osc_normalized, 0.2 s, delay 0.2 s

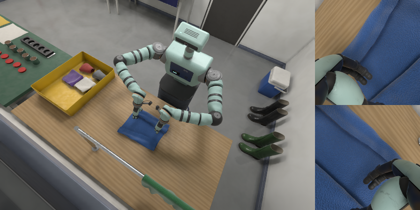R 523 -102 873, -39 1 -92, 92 -1 -39, 46, tips 13 10 104, 18 68 105, 3 69 105. L 525 78 872, -39 0 -92, -92 1 39, 44, tips 12 -11 105, 18 -67 106, 3 -68 106. Base. Camera 928 199 1832, -49 -20 -85, -53 84 10

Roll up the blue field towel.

[-0.051, 0.004, 0.038, -0.004, -0.163, -0.001, -0.31, -0.001, -0.010, 0.000, 0.000, 0.000, 0.000, 0.000, 0.009, 0.000, -0.051, 0.000, 0.037, -0.004, -0.166, 0.001, -0.29, 0.000, 0.014, 0.000, 0.000, -0.006, 0.000, 0.000, -0.006, 0.000, 0.000, 0.000, 0.000]
